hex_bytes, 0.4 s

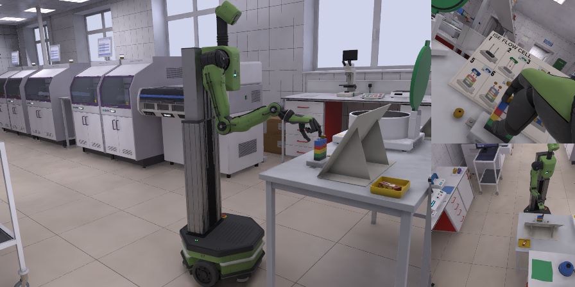R 450 337 1599, 42 89 -17, 74 -44 -50, 27, tips 15 17 124, 15 74 125, 7 44 74, -10 40 66. Base. Camera 456, -1 22 98, 100 4 0

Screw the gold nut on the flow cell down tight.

78795D8937FE7CB821B5A80080080080980F80C800800800800800800800800800
